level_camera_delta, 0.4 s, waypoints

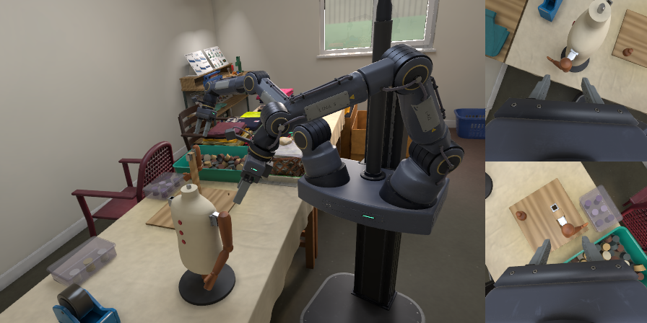R -261 498 1500, -37 87 -33, -66 0 75, 62. L -51 422 740, -48 87 6, 13 0 99, 62. Base. Camera 816, -4 41 91, 99 11 0

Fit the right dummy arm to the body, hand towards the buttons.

R492515498500501500500 L500500500 B500500500
